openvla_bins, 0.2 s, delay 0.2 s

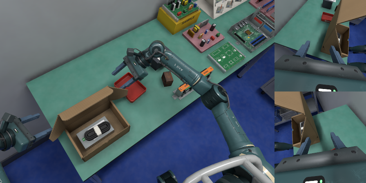R -78 -49 890, -75 57 34, -47 -82 34, 68. L -353 120 775, 48 -22 85, 72 66 -23, 68. Base. Camera 970, 9 -46 -89

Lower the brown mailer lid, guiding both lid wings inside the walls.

124 138 123 130 123 119 157 138 129 129 127 131 138 157 128 128 128
